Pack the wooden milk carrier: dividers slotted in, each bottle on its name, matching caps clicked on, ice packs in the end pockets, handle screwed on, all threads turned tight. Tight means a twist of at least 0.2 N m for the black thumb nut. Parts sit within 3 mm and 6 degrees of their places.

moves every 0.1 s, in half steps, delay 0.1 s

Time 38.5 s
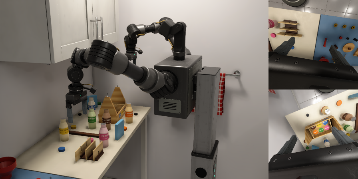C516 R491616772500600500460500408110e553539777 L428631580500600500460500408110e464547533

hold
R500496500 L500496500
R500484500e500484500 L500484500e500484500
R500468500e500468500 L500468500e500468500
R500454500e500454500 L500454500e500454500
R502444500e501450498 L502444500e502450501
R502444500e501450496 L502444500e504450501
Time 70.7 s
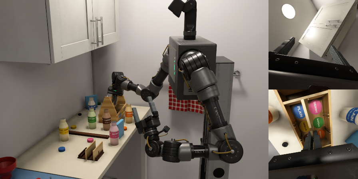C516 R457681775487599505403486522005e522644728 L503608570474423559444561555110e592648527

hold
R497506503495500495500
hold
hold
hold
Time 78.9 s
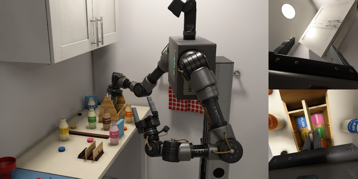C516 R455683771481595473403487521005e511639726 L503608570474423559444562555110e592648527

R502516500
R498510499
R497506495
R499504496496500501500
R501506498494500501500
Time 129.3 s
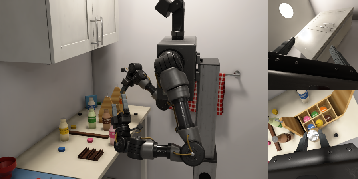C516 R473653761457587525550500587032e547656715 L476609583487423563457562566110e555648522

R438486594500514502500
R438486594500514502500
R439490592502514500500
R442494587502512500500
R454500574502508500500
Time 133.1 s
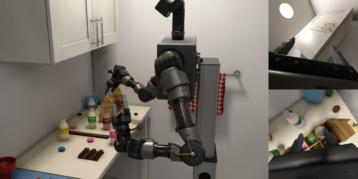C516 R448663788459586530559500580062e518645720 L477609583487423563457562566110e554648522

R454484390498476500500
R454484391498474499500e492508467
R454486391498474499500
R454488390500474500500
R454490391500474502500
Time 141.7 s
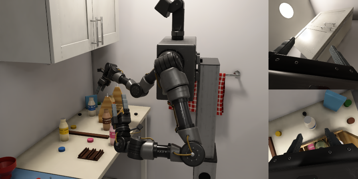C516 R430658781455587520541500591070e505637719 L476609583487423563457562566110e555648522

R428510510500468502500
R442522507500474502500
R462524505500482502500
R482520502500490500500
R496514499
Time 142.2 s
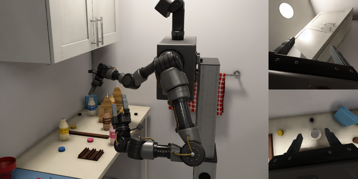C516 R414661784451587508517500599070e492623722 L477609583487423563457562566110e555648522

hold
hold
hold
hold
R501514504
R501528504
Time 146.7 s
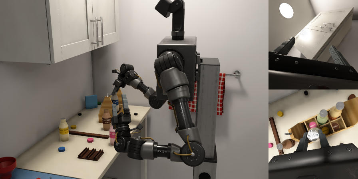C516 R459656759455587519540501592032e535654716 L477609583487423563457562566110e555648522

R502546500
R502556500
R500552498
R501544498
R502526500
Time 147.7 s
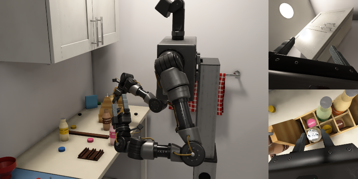C516 R459672759455587519540500592047e535656703 L477609583487423563457562566110e555648522

hold
R500492500
R500480500
R500458502
R505440497
R525432482500494500500
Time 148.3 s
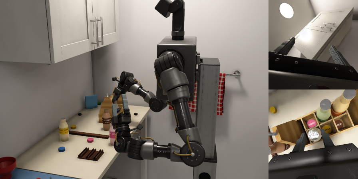C516 R459669758456587519540500592047e536656706 L477609583487423563457562566110e555648522

R544444459500488500523
R545466428500482502500e544512486
R535484402500478502500e543516465
R519496385498474500500
R507500379498472499500
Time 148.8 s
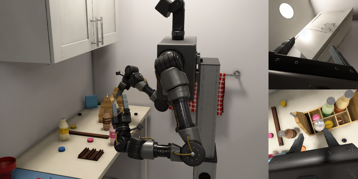C516 R467657746453587515530499595069e545657710 L477609583487423563457562566110e554648522

R497502380500470500500
R493504382500470500500
R491502379498470500500
R489500379498470500500
R486500378499470502500
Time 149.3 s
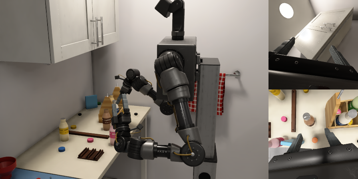C516 R468657720451587505509499600070e551659701 L477609583487423563457562566110e555648522

R485502382498472500500
R484502385498474500500
R483502393498476500500
R487502409498482500500
R489500427498486500500
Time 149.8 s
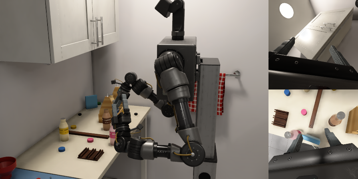C516 R464658688451587492483500599070e550660693 L477609583487423563457562566110e555648522

R492500448500490500500
R495500468
R497500486
R499500496
hold
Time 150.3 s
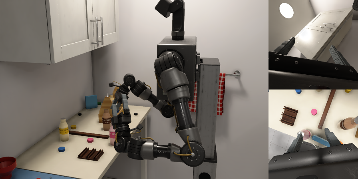C516 R462658676452587489476500597070e548660691 L477609583487423563457562566110e555648522

hold
B498500505
B492500519
R500500498 B485500536
R503498495500498502500 B481499545
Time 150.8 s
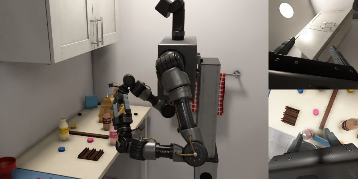C516 R462658673453587487473500596070e548660690 L479609580485424563455562564110e557648521

L509498494 B483499540
R504498499 B489500525
hold
R492504508 L488502509
hold
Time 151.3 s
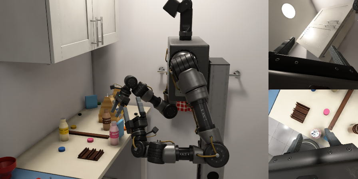C516 R465657661453587482463499593070e547660686 L491608570479423561449561560110e575648520

hold
hold
hold
hold
hold
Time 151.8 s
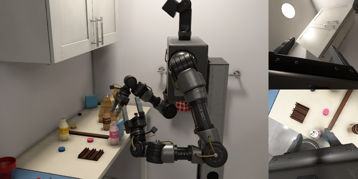C516 R465658662453587482464500593070e547660686 L490609571479423561449561560110e575648520

hold
hold
R501518494
R500534490
R499530494
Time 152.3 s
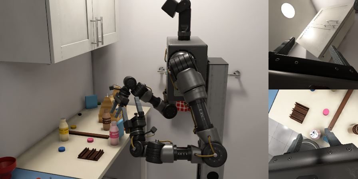C516 R464660661454587482464500593070e548660686 L490609571479423561449562560110e575648520

hold
hold
hold
hold
R500514498498500500500
R498530500
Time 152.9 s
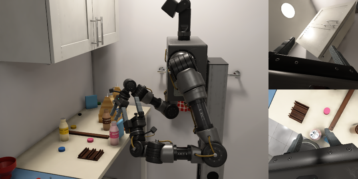C516 R464663661454587482464500593070e550660686 L490609571479423561449562560110e575648520

R498540500
R500538500
R500532500
R500528502500500500460
R500522502500500500460
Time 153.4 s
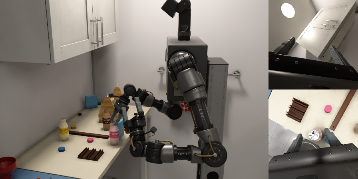C516 R463671661454587481464501593070e556660683 L490609571479423561449562560110e575648520

R500514500500500500460
R500506500500500502460
R500502500500500502463
hold
hold
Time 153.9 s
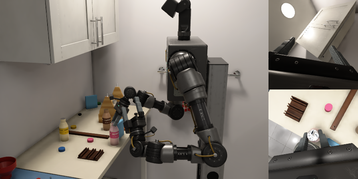C516 R463674661453586481463500593032e558660681 L490609571479423561449562560110e575648520

hold
hold
R500492500
R497480503
R476454510500504500500
R451436520500508500500
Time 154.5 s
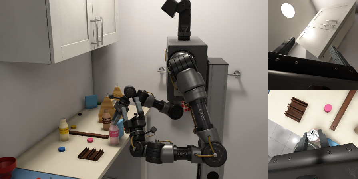C516 R463672661453586482464500593032e557660683 L490609571479423561449562560110e575648520

R431432539500510500500
R421440559500512500500
R421452578500514500500
R426460587500516502500
R433468593500516502500
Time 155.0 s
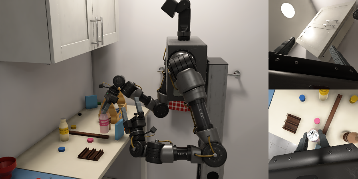C516 R447659672452587486472500596032e535657684 L489609571479423561449562560110e575648520

R437470599500516502500
R439474600500516500500
R439478602500516500500
R443480601500514502500
R447482599502514501500
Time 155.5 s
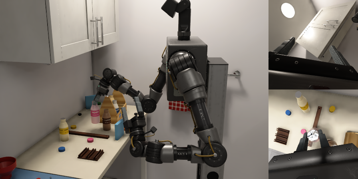C516 R430652698451587492486501599032e518651689 L490609571479423561449562560110e575648520

R456482586502512501500
R466486567500508500500
R478490546500506500500
R484494528
R493496514
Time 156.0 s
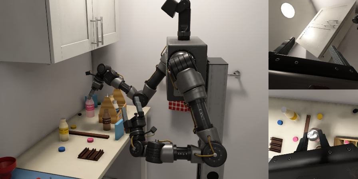C516 R420649716450587496493501600032e507644694 L490609572479423561449562560110e575648520

R499496504
hold
hold
hold
R500498502
R494502512500498502500
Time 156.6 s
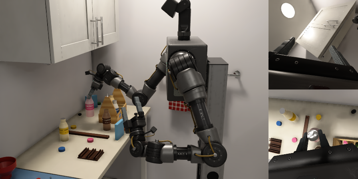C516 R420649717450587496494500600032e506644695 L490609571479423561449562560110e575648520

R484508528500496502500
R473516545500492500500
R464526560500488500500
R458536565500480500500
R456542557502476500500
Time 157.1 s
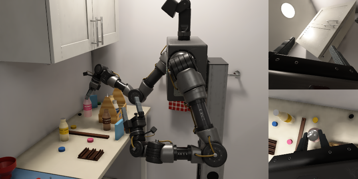C516 R414653726450586493487500599032e501640693 L490609571479423561449562560110e575648520

R456542541502472500500
R460536522502472500500e466464522
R468526505500476500500
R479516499500482500500
R489506498500490502500
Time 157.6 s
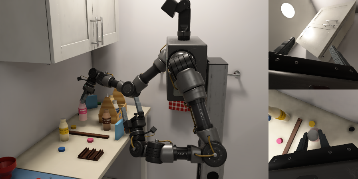C516 R404663733453587482465500594032e491630697 L490609572479423561449562560110e575648520

hold
hold
hold
hold
R499492513500502500500
R499486531500506500500
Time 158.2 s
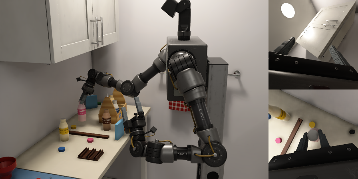C516 R403663733453587482463500593032e490629698 L490609571479423561449562560110e575648520

R506474560500514500500
R519468582498522500500
R544462591500530500500
R570464580500534500500
R593470563500534500500
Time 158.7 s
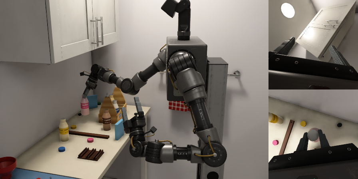C516 R408657750451587489479500598032e490627705 L489609572479424561449562560110e575648520

R605476547500536500500
R608484531500532500500
R608488524500530500500
R594494517500524500500e552542492
R575498512500520500500
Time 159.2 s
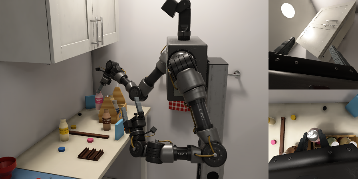C516 R433652760450586503507500600032e503639706 L490609571479423561449562560110e575648520

R551502507500512500500
R531504503500506500500
R514502499
R506500499
hold
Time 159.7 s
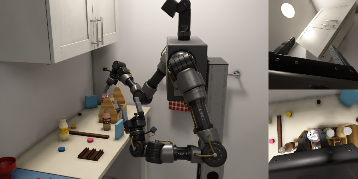C516 R443652762450586507515500599032e510645704 L490609571479423561449562560110e575648520

hold
R501506498
R501512498
R501520498
R502524500500502500500
R502530500
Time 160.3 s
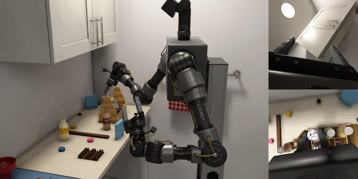C516 R443655762450586507514500599032e510645703 L490609572479423561449562560110e575648520

R502536500
R500546500
R500556500
R501552498
R502540500
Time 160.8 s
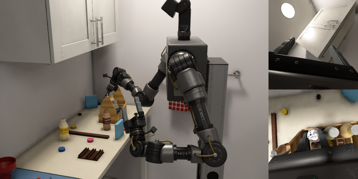C516 R443666762450586507515500599032e512647699 L490609572479423561449562560110e575648520

R502526500
R502516500500500498515
hold
hold
hold
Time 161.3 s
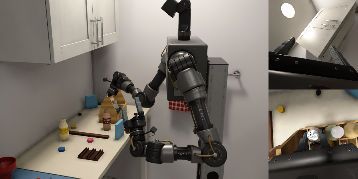C516 R443672762451587507515500599036e513647697 L490609571479423561449562560110e575648520

hold
hold
hold
R500492500
R500478500
R500452500
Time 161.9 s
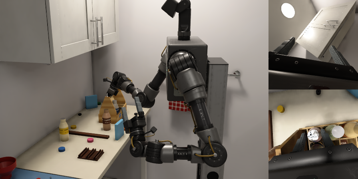C516 R443672762451587507515500599047e513648697 L490609571479423561449562560110e575648520

R500428500
R497406497
R492396492500500500523e477480534
R474408469e475480524
R457428446
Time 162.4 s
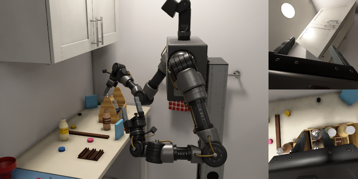C516 R443654761451587508515500599047e511645704 L490609571479423561449562560110e575648520

R447460422
R448484409
R466512399
R489524398
R518536401
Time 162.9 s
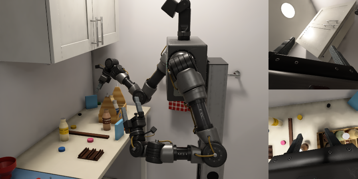C516 R432644745451587508516500599070e509645704 L490609571479423561449562560110e575648520

R542540408
R560544422
R563546436e582538463
R553550455
R538546471
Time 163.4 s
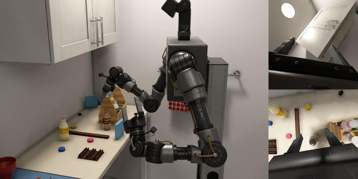C516 R440653722451587508516500599070e527654696 L490609571479423561449562560110e575648520

R521538485
R509526494
R502514500
hold
hold
